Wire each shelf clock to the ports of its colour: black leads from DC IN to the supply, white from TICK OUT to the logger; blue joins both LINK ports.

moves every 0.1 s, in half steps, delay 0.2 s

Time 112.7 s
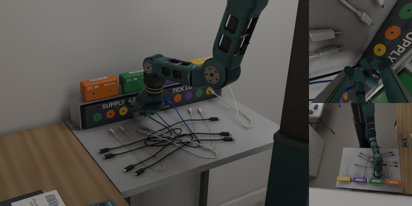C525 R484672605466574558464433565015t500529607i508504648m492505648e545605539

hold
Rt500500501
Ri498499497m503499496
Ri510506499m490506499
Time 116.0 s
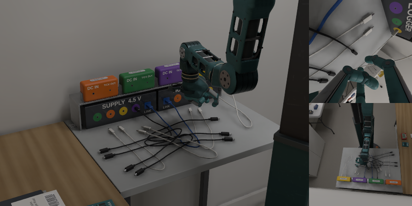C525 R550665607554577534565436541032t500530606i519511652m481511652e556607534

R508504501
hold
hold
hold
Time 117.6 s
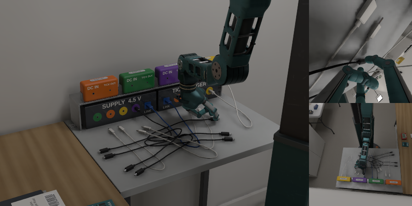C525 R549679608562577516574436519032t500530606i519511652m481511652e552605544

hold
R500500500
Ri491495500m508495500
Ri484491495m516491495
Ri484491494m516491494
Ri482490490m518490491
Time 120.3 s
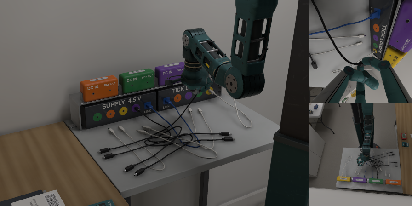C525 R537649606520576562524435572020t500530606i511507652m489506652e560607526

R477490490500444500500
R475490490500442500500
R476490494500444500500
R469492512500452500500
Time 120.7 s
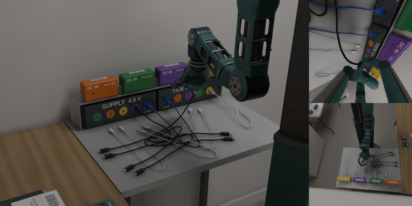C525 R531647604494576565493435575020t500530606i511507652m489506652e562607522

R462496535500462500500
R463502549500476498500
R467504550498488498500
R471504550
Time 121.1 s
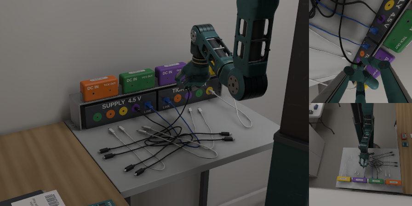C525 R524646606472576559468434568020t500530606i511507652m489506652e560607525

R473502548500498500500
R475502544500498500500
R478502536498496500500
R487502521
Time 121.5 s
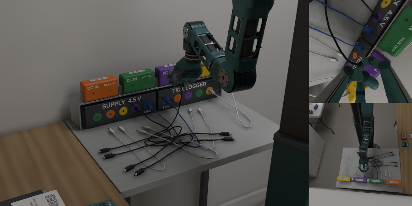C525 R518647616469576557463435567020t500530606i511507652m489506652e555607537

R497502508500500500500
R500500502
hold
hold
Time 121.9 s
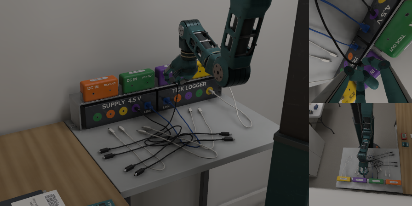C525 R515647621468577556462436567020t500529606i511507652m489506652e553606542

R500500504506496504500
R499500508511494507500
R499500508508496505500
R496500506
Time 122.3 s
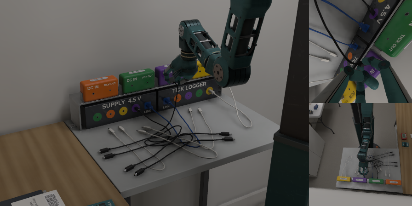C525 R515647622466575558462433564020t500530606i511507652m489506652e553606541

hold
R498500502
hold
hold
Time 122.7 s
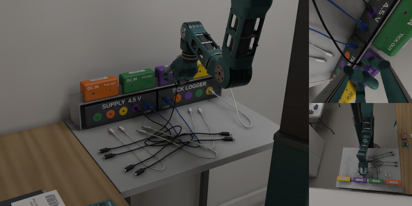C525 R514647623465572559463431562020t500529606i511507652m489506652e553606541

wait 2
R500500502
R498502506
R497502508
R495500508
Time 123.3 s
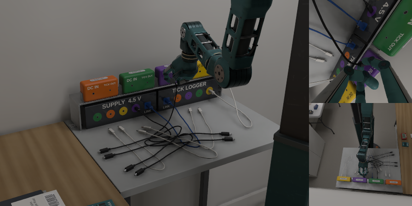C525 R514647624465573559463431562020t500530606i511507652m489506652e553606541

R493498511
R491498515
R489498519
R489500521
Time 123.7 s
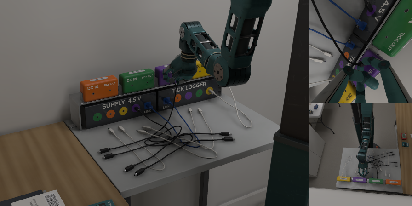C525 R513647625465573559462432562020t500529606i511507651m489506652e552605543

R489500519
R489500519t500500499
hold
Rt500500501
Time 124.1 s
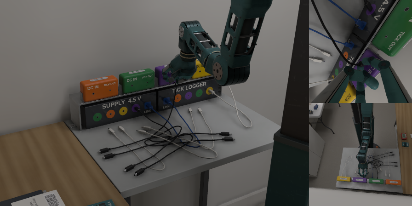C525 R513647625465573558462432563020t500530606i511506651m489506652e552605544

Rt500500501
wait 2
R495500510
R498500504
R498500504
hold
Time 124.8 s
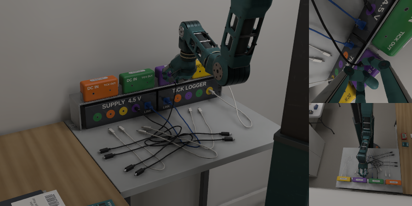C525 R513647625465573559462431562020t500529607i511506651m489506652e552605543

hold
Ri508505500m492505500
Ri510506499m490506499
Ri510506498m490506498
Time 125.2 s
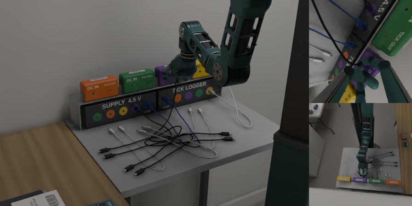C525 R513647625465573559462431562021t500530606i512507651m488507652e552605543

Ri508504499m493504499
Ri500500501m501500501
Ri496498502m504498502
Ri494497502m505497502
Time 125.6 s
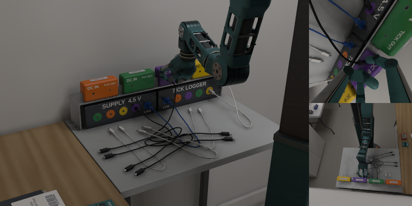C525 R513647626465573559463431562035t500530606i521512650m479512650e552605543

hold
Ri497498501
hold
hold
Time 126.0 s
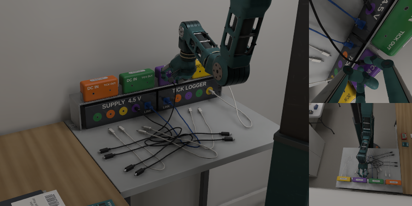C525 R513647626465573559463431562028t500530606i516509652m484509652e552605543

R500500498
hold
hold
R505502492
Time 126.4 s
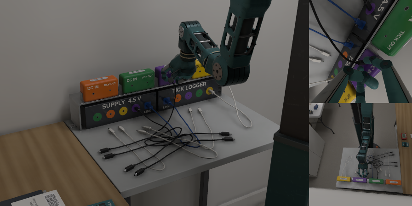C525 R513647626465573559463431562027t500530606i515509652m484509652e552605543

R509504483
R513504479
R511502481
R507502487
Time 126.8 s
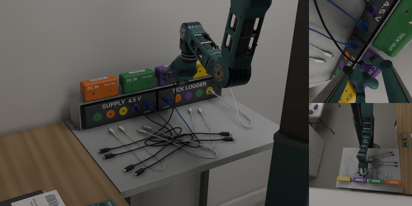C525 R514648623465573559462431562027t500530606i515509652m484509652e553606540

hold
hold
hold
R500500500
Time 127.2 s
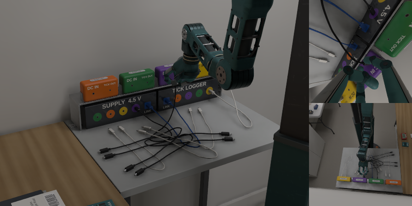C525 R515648621465573559463431562027t500530606i515509652m484509652e554606539

Ri490494499m509495500
Ri479488487m520488487
Ri480488487m521488487
Ri482490486m517490487
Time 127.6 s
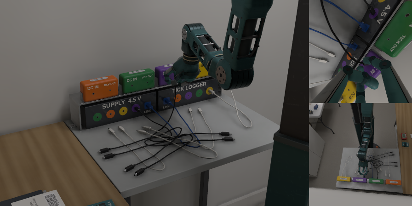C525 R515648622465573559463431562022t500530606i512507652m487507653e554606539

Ri486492487m515491487
Ri487492488m514492489
Ri487493489m513492489
Rt500500499
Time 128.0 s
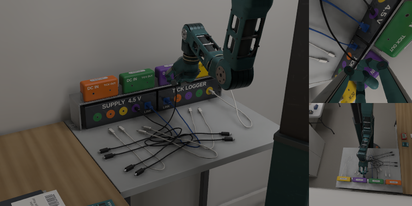C525 R515648621465573559463431562011t500529607i505503647m494503647e554606539

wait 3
Rt500500501
hold
Ri506504505m493504505
Ri514508506m487508506
hold
Rt500500499
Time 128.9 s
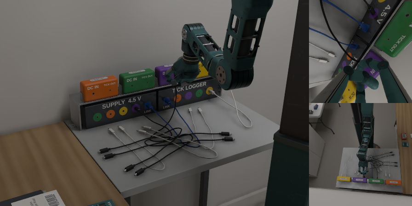C525 R515648621465573559463431562012t500530606i506503647m494504647e554606539

hold
hold
hold
Rt500500501
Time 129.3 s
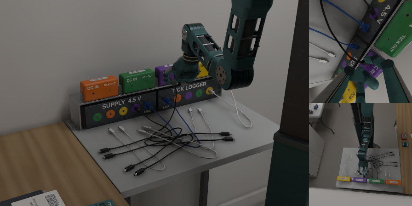C525 R515648622465573559463431562032t500530606i519511653m481511653e554606539

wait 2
R500506500500502498500
R500510500
R500508500
R500504500
hold
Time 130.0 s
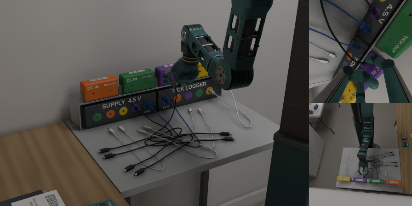C525 R515649622466573559463431562032t500530606i519511653m481511653e554606539

hold
Ri492495500m508495500
Ri479488488m521488488
Ri479488488m521488488
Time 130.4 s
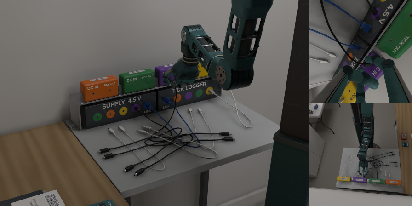C525 R515650622466573559462432562031t500530607i518510653m482510653e554606539

Ri481489487m519489487
Ri481489485m519489485
hold
hold
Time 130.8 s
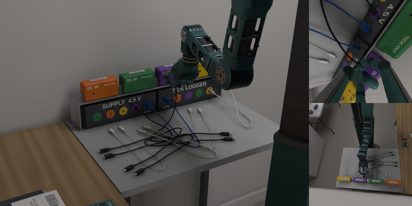C525 R515650622466573559462432562015t500530607i508505649m493504648e554606539

Rt500500499
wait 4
R498494502
R496488504
R496488506
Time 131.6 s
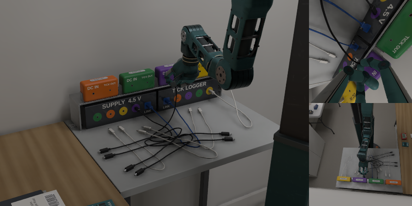C525 R515650622466573559462432563014t500530606i508505648m493504648e554606539

R493492513
R491494517
R487494521
R486494525
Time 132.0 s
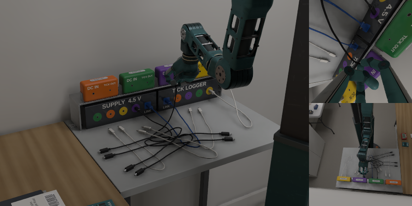C525 R515648622466574558462433563014t500529606i508504648m493504648e554606540

R484494529
R484494529
R486496525t500500501
hold
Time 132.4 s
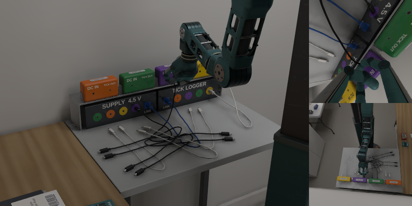C525 R514648623466574558462433564014t500530606i508505648m493504647e553605542

hold
hold
R491496517
R495496510
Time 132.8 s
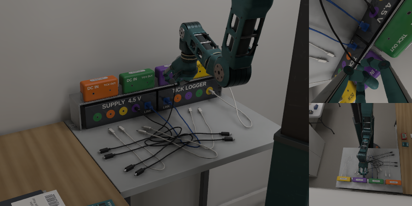C525 R514648623466574558462433564015t500530607i508505648m493504647e553605542

R500498502
R502500496
R504500496
hold
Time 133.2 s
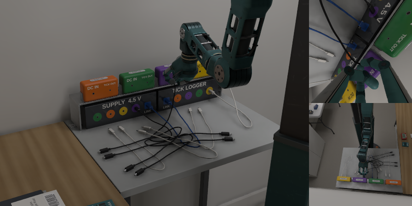C525 R514648623466573559462432563015t500530607i508505648m493504648e553606541

hold
Ri510506499m490506499
hold
Ri510506498m490506498
R500498498i513507502m487507502
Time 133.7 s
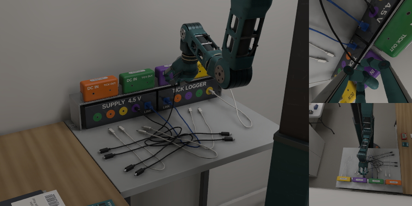C525 R515648623466573559462432563015t500530606i508505648m493504647e554606540

Rt500500499i505503504m494503504
Ri501501505m499501505
hold
Ri497498502m502499503
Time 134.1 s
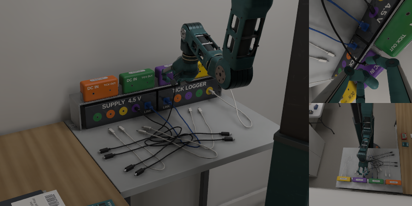C525 R515648622466573559462432563036t500530606i522513649m479512649e554606540

Rm501499502
Rt500500501
hold
hold
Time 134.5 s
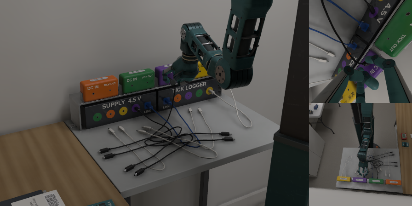C525 R515648622466573559462432562032t500530606i519511652m481511653e554606540

R513494481
R525486458
R542484441500502500500
R554490434498506500500
R572508437498514500500
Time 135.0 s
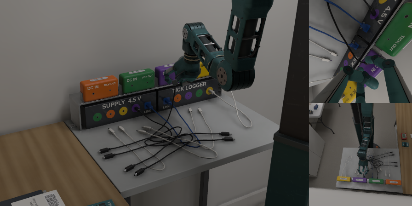C525 R518646617466573559462432562032t500530607i519511652m481511653e557607533

R579526455498520498500
R560548504496528498500
R532564556494532498500
R521572581494532498500
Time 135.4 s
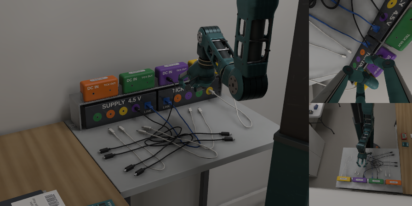C525 R533649606473574561469433567032t500530607i519511652m481511653e561607521

R525572578496528498500
R530558556498522498500
R528538530498514500500
R519518511
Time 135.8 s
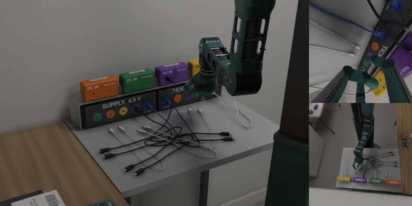C525 R539664621487576563484435575032t500530607i519511652m481511653e558607534

hold
hold
hold
hold
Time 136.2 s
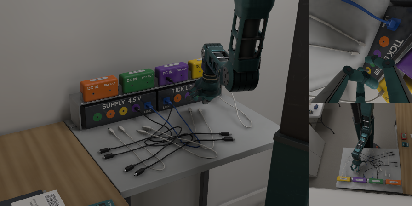C525 R542667624489577563487436576032t500530607i519511652m481511653e558607536

hold
hold
hold
R500518498
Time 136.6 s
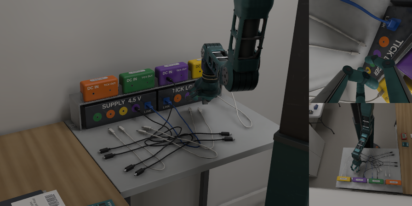C525 R542667624489577563487436576032t500530607i519511652m481511653e558607536

R500536498
R502546498500500498500
R502544500
R500538500
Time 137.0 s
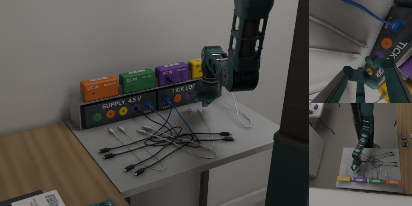C525 R542672623489577563487436576032t500530607i519511652m481511653e558607536

R500530498
R500516498
R500506500
hold
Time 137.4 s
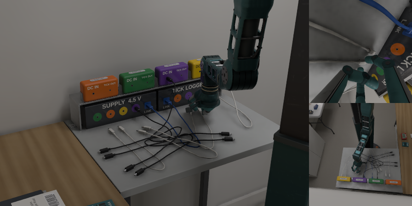C525 R542679623490577563487436576032t500530607i519511652m481511653e558607537

hold
Ri491495501m508495500
Ri485491496m516491495
Ri484491494m517490494
Ri481489489m517490491
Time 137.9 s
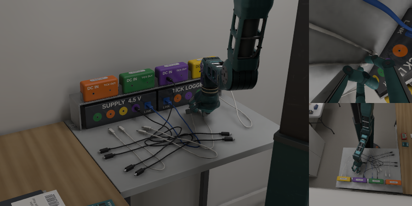C525 R542680623489577563487436576028t500530607i516509653m484509653e558607538

Ri480488486m519489487
Rm520489487
hold
Ri481489487
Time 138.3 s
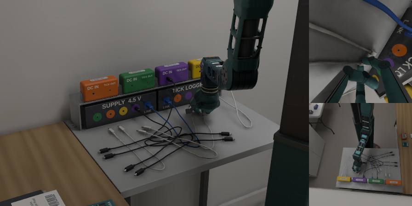C525 R542679623489577563487436575020t500530607i512507652m489506652e558607538

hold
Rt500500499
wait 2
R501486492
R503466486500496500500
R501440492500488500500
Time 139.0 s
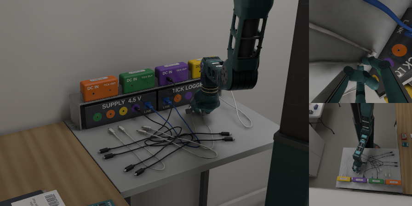C525 R542679623490577563487436576020t500530606i512507652m489506652e558607537

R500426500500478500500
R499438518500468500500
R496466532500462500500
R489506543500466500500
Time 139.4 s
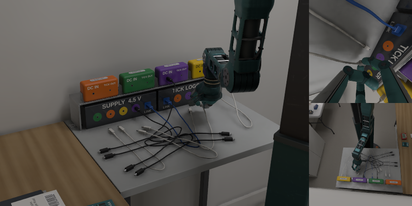C525 R542667622483577562478436574013t500530606i507504649m494503649e559607535

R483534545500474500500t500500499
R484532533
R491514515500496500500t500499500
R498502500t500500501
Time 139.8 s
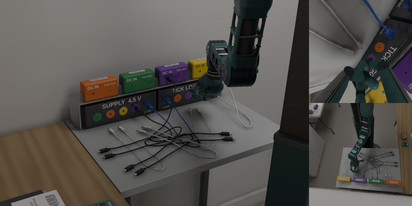C525 R539669630469577556463436567011t500530605i506504648m495503648e558605545

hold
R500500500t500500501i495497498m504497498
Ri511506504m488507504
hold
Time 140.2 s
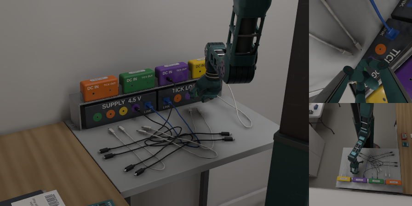C525 R539669631469577556463436567011t500529606i506504648m495503648e558605546

hold
Rt500500499
hold
hold
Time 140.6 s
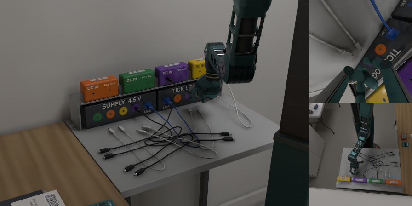C525 R539670631469577556463436567026t500529606i515509652m485509652e558605546

hold
R500500500t500500501
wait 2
R505480490
R511464479500504500500
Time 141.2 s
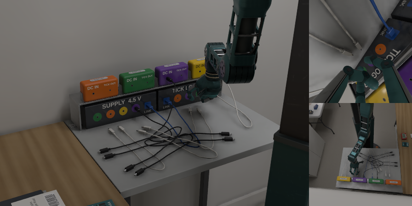C525 R539670631469577556463436567028t500529606i517510652m483510653e558605546

R512474467500518500500
R509496461500534500500
R506510466500534500500
R502514476500526502500
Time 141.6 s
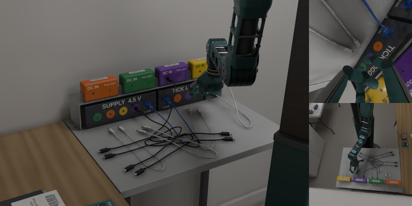C525 R540665628472577558466436569028t500529606i517510652m483510653e558606541

R501510488500514502500
hold
hold
hold
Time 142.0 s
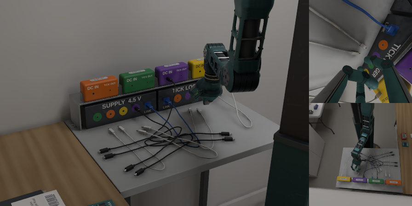C525 R542667622483577562481436574028t500529606i517510652m483510653e558607535

hold
R498518500
R498538500500502498500
R498548500
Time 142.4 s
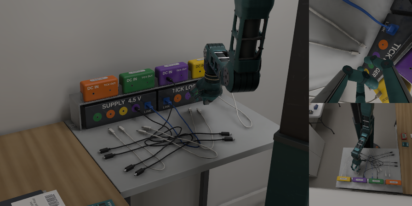C525 R542667622483577562481436574028t500529606i517510652m483510653e558607535

R498544502
R500538500
R502530498
R502516498
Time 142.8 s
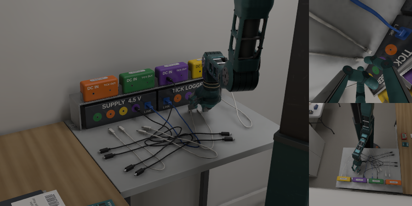C525 R541677623484577562481436574028t500529606i517510652m483510653e558607537

R500506500
hold
hold
Ri493496500m509495500
